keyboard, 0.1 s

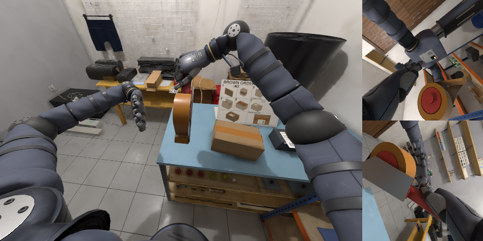R 8 217 458, -28 87 42, -94 -15 -30, 0, tips 65 96 78, 22 43 80, 5 42 75, -12 40 69, -28 43 67. L -65 254 324, 97 -2 -24, 24 15 96, 30, tips 55 -104 75, 27 -144 97, 4 -153 102, -18 -145 97, -40 -123 85. Base. Head 17 43. Camera 1398, 0 68 74, 100 0 0

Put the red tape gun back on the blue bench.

R> d1 B 19 0 -2.7
